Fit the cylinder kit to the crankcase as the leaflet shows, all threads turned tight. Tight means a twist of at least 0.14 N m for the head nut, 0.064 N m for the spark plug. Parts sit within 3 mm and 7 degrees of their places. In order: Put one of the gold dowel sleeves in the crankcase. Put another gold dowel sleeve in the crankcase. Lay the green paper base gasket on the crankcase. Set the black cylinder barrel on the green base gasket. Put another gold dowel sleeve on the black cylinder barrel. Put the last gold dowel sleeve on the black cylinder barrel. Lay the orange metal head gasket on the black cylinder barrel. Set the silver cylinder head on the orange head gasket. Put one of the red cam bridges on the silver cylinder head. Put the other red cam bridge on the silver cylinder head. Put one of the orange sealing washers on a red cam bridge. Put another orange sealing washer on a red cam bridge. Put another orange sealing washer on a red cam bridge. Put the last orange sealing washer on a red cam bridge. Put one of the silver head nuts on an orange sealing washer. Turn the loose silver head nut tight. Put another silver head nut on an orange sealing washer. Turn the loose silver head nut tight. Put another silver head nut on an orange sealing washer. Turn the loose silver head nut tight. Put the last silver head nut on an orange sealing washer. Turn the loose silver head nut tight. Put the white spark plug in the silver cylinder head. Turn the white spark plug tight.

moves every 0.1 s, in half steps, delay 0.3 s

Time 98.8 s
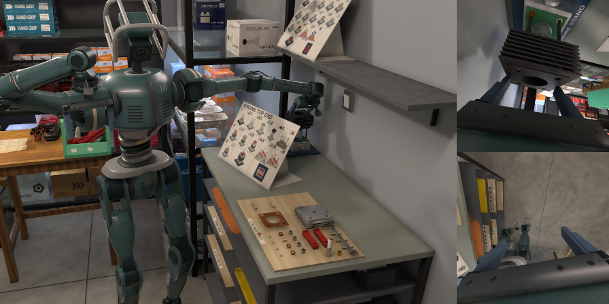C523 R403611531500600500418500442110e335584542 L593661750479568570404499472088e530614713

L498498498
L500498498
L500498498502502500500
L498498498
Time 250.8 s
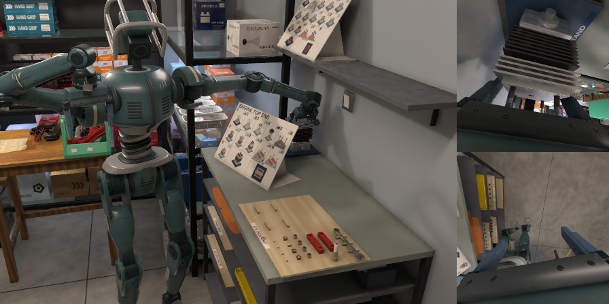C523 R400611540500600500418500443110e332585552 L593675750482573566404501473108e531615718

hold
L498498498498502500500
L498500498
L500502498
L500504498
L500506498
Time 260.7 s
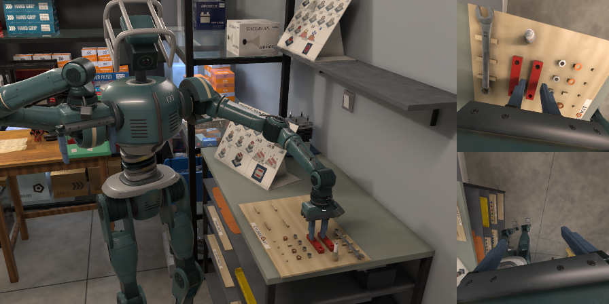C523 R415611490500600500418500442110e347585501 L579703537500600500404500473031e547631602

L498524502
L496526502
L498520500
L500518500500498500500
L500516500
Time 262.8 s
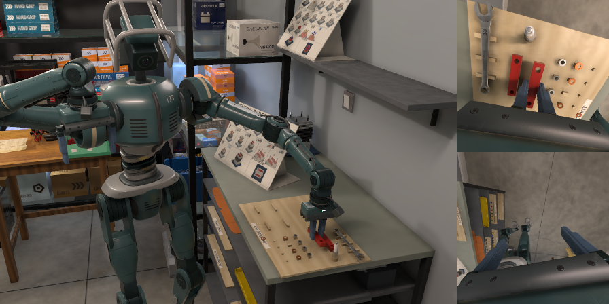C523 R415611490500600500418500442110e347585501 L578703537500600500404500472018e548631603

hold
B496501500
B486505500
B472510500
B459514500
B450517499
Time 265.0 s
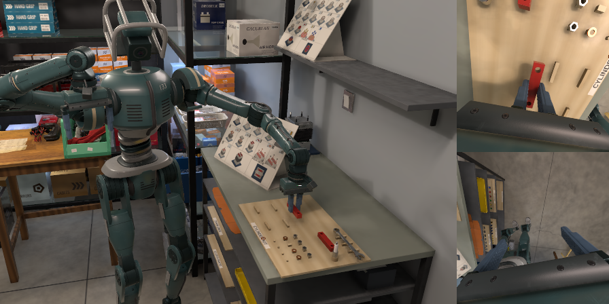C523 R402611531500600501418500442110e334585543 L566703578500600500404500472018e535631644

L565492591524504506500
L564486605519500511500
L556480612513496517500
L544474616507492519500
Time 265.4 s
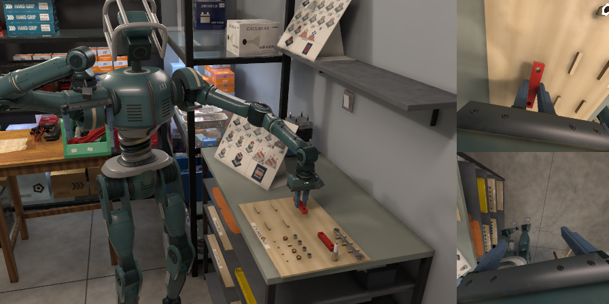C523 R402611531500600500418500442110e334585543 L576702592497599513403500474018e535630644

L533468619505492520500
L529462618504490522500
L530458616502490522500
L534458613499498512500
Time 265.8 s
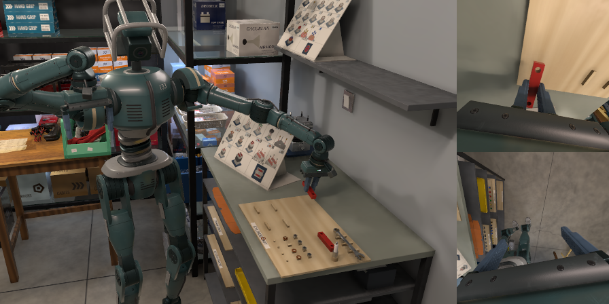C523 R402611531500600500418500442110e334585543 L586697617483597519405489470018e538628652

L538456611498504504500
L538452613496508500500e513468573
L532454613496508498500
L512468611502502494500
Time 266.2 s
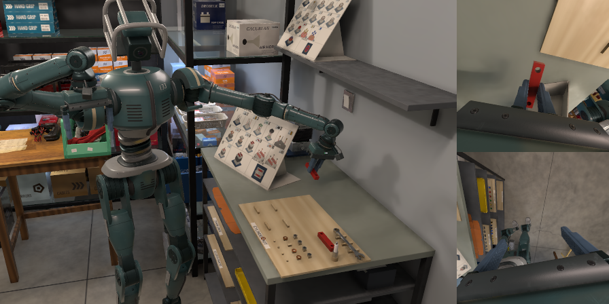C523 R402611531500600501418500442110e334585543 L593687642472594518408479467018e541624663

L490482608509496493500
L470490610513492491500
L452492613515490489500
L445486614509492491500
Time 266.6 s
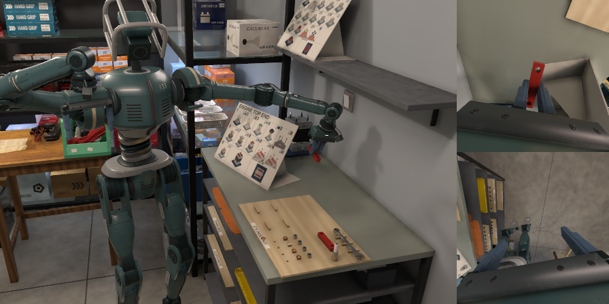C523 R402611531500600501418500442110e334585543 L596680666476595520406483469018e541619685

L452474613498498496500
L462462611490504499500
L468454610486506501500e440472584
L476452611484508501500e441482570
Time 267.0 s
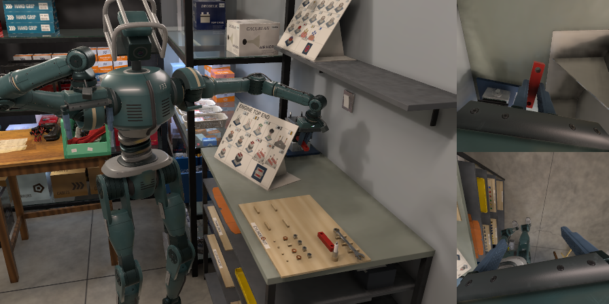C523 R402611531500600501418500442110e334585543 L585676690482595524407492464018e531613712

L484454613484508501500e448488554
L493458618484506497500
L505466619485504491500
L518476614485502483500
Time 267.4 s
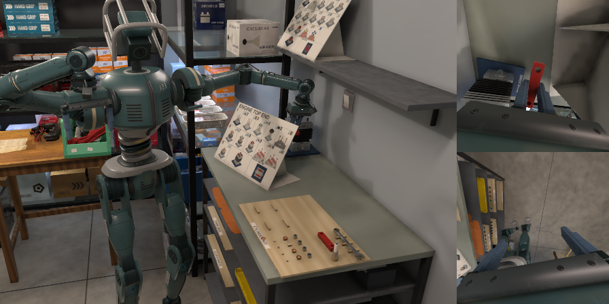C523 R402611531500600500418500442110e334584543 L580666714483597514405488470018e518608728

L526484608486500477500
L528490586490498479500
L522496560493498485500
L516498529497500492500
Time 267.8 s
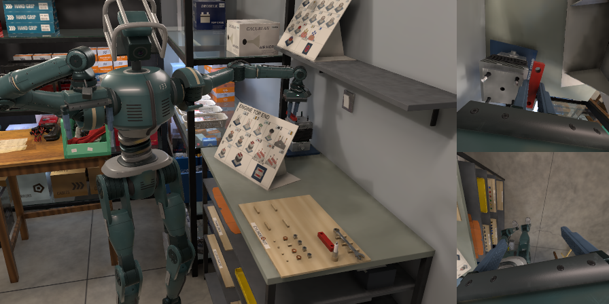C523 R402611531500600500418500442110e334585543 L582660739494600503404494473018e511607733

L507500511
hold
hold
hold
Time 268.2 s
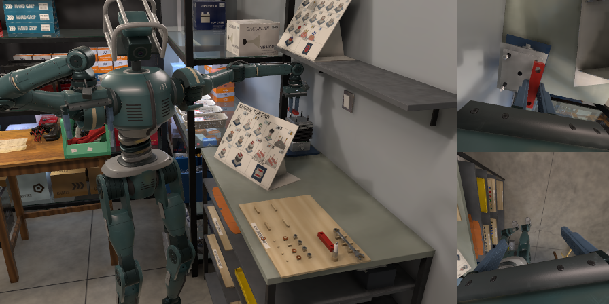C523 R402611531500600500418500442110e334585543 L585660747501600499404500472018e512608733

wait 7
L500498498
hold
hold
L500500500
L502502498
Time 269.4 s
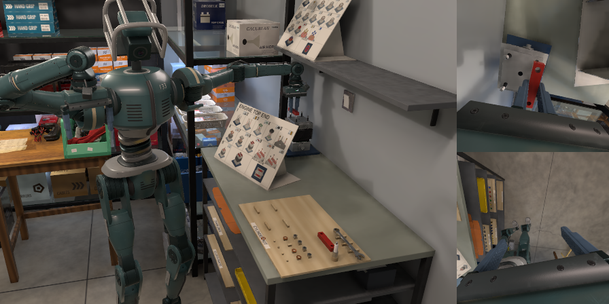C523 R402611531500600500418500442110e334585543 L585660747500600499404500472018e512608733

L502506496502502500500
L502508496
L500508498
L500506500
L500506500
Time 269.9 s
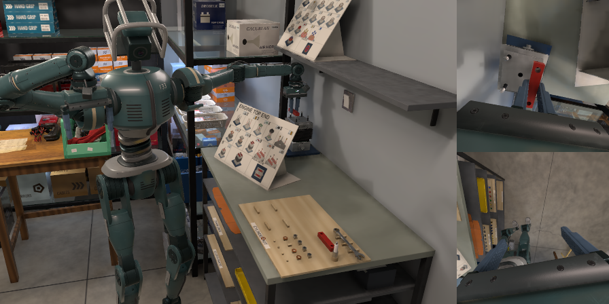C523 R402611531500600500418500442110e334585543 L586661747500600500404500473018e512608733

L500506500
L500506500
L500508500
L500508500
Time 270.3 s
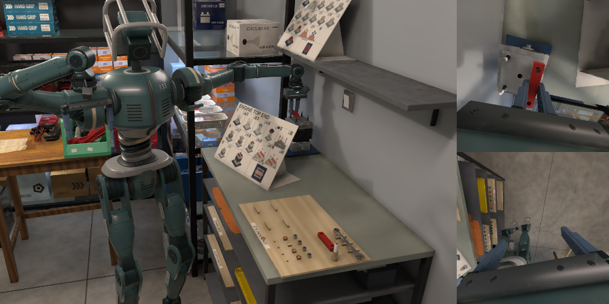C523 R402611531500600500418500442110e334585543 L586662747500600500404500473018e512608733

L500508498
L500510498
L500510500
L500510500
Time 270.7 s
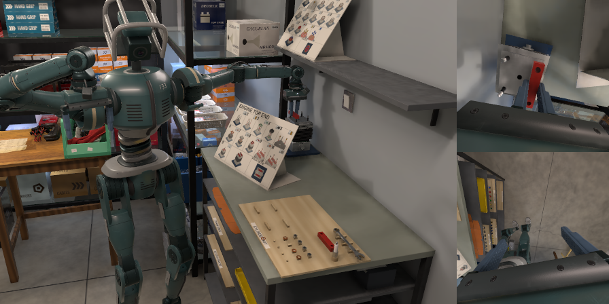C523 R402611531500600500418500442110e334585543 L586664747500600500404500473018e512609733

L500510500
L500510500
L500510500
L502510500
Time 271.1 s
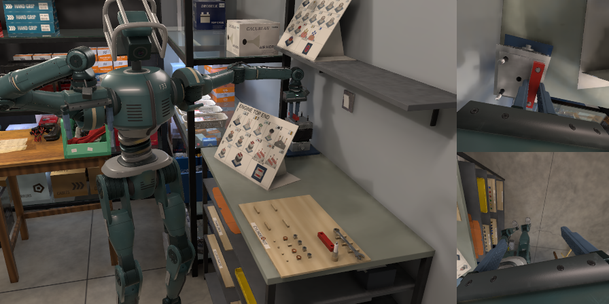C523 R402611531500600500418500442110e334585543 L586667746500600500404500473018e512609733

hold
L500502500
hold
hold
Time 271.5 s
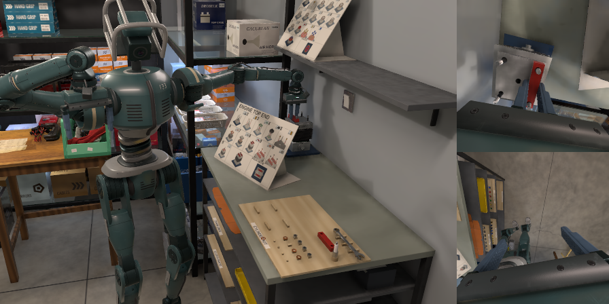C523 R402611531500600500418500442110e334585543 L586669747500600500404500473018e513610732

L500502500500500500510
L500502500500500500509
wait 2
L500492500
L500472500
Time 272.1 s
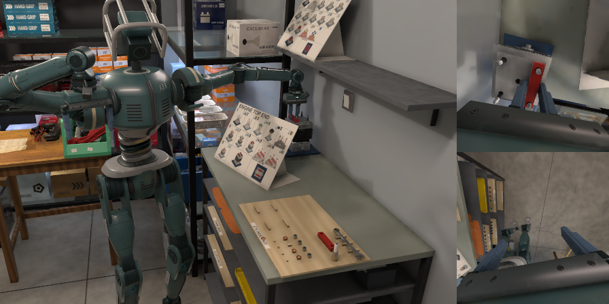C523 R402611531500600500418500442110e334585543 L586669747500600500404500473027e513610732

L500456494502500496540
L508456479509500485540
L515466463516498471540
L520484449523496460540e447494534
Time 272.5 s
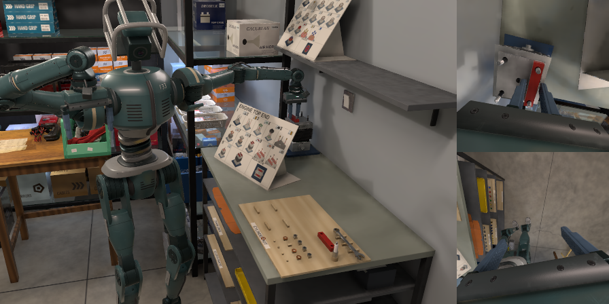C523 R402611531500600500418500442110e334585543 L586665746501600500404501473029e512608733

L520498443523496460540e458496525
L512504451505496488540e496502502
L500504468485496517535
L497502484478498524500
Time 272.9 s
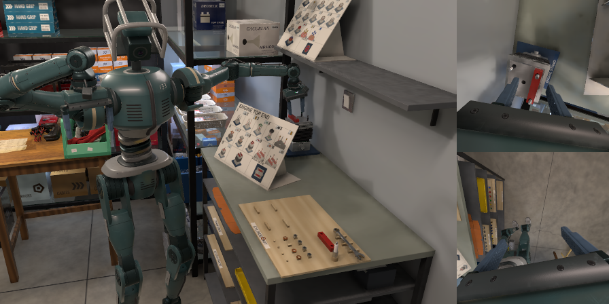C523 R402611531500600500418500442110e334585543 L589659738524596515407527474065e502606739

L496500494483498519500
L496500498
L498500498498500504500
hold
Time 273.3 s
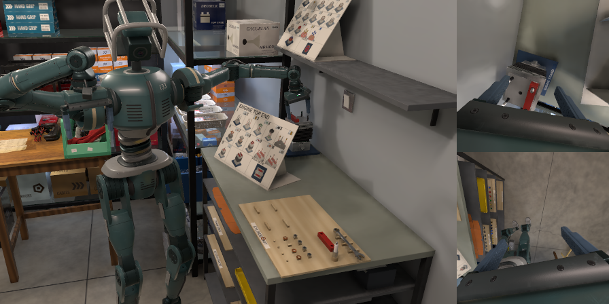C523 R403611531500600500418500442110e334585543 L590660732516598507406517469101e508608736

hold
B502499500
B509497500
B522493499
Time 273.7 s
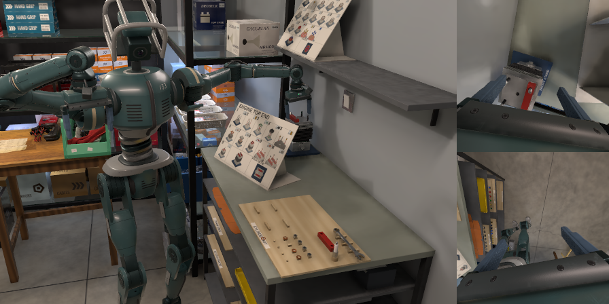C523 R402611531500600500418500442110e334585543 L589660732513599505406514469104e508608735

B536488499
B547483499
B553481498
B555481498
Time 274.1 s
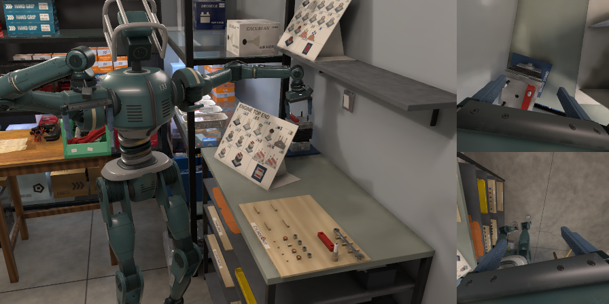C523 R404611526500600500418500442110e336585534 L591660726513599504406514469104e511608727

B552482498
B544485499
B533488499
B520493499
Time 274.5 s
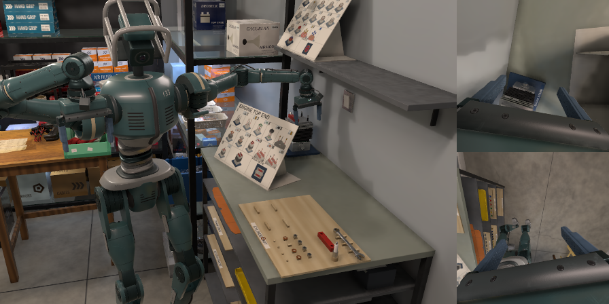C523 R410611502500600500418500443110e343585511 L599660701513599505406514469104e518608703

hold
hold
hold
hold
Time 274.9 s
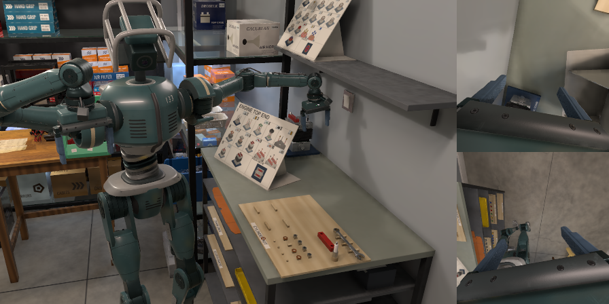C523 R414612488500600501418500443110e345585501 L603659687513599505406514470104e522608692

hold
hold
hold
L504508478500492502500
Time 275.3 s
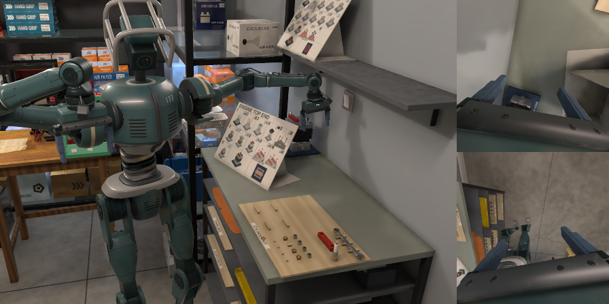C523 R413611490500600500418500443110e345585502 L602660688513599505406514469104e521608693

L506514448500484502500
L508520416500478504500
L508524396500472504500
L507522380498466502500
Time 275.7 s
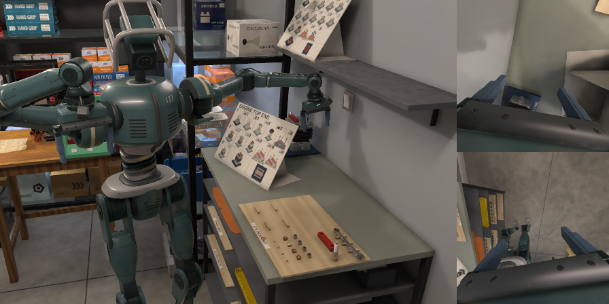C523 R413611490500600500418500443110e345585502 L603661685512599505407513466104e523608691

L503518376498462500500
L497516373498460500500
L493514373498460500500
L491514375498462500500
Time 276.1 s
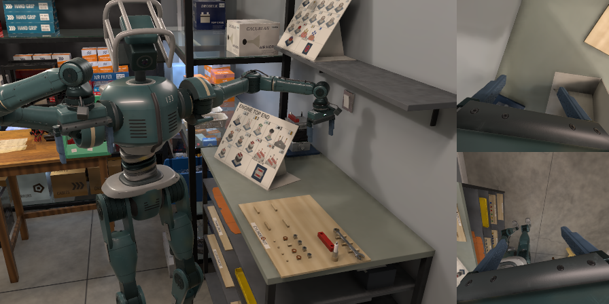C523 R413611490500600500418500443110e345585502 L605665662510599507417512446104e531609685

L489518375496462498500
L487522375494462496500
L483526376494462494500
L481528378495462492500
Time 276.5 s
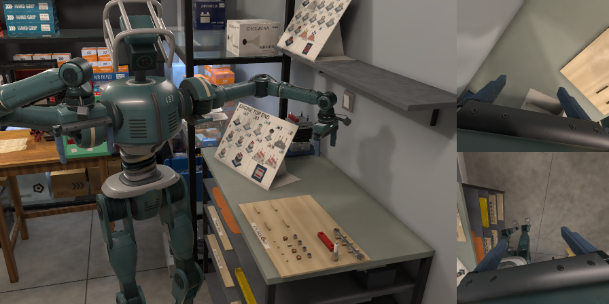C523 R413611490500600500418500443110e345585502 L604669635508599508436512424104e541611674

L481530378495462492500
L479532378494462494500e532514426
L479532380494462494500
L481530380493464491500
